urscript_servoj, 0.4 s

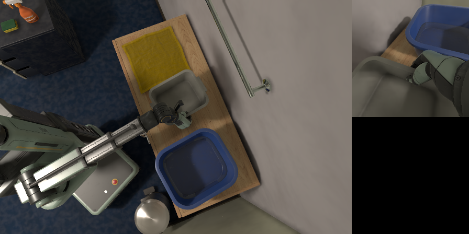R joints -71 97 124 116 -17 -72 102, 320 703 127, -19 55 -81, 91 -22 -36, 0, tips 15 42 124, 21 54 124, 4 56 124, -12 55 120. Torso joints 536. Camera 416 500 1335, -11 13 -99, 74 67 0
servoj([-1.2454, 1.6956, 0.124, 0.116, -0.2952, -1.2569, 1.7732])
rq_move(255)
set_thumb([0.015, 0.042, 0.124])
set_index([0.021, 0.054, 0.124])
set_middle([0.004, 0.056, 0.124])
set_ring([-0.012, 0.055, 0.120])
set_torso([0.536])

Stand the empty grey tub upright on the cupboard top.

servoj([-1.2468, 1.6013, 0.122, 0.114, -0.3020, -1.1667, 1.8039])
set_thumb([0.017, 0.074, 0.106])
set_index([0.019, 0.030, 0.111])
set_middle([0.004, 0.051, 0.122])
set_ring([-0.011, 0.051, 0.118])
